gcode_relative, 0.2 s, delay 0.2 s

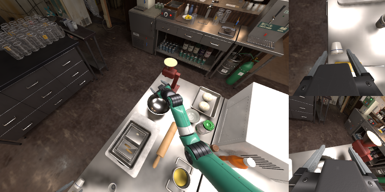R 613 -304 252, 84 -14 -53, 6 -94 34, 80. L 310 391 39, 23 -36 -90, -84 -55 1, 66. Base. Camera 261 -31 820, 47 -23 -85, -45 -89 0

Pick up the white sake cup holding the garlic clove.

T2 G91 G1 X-0.9 Y-0.7 Z-0.4
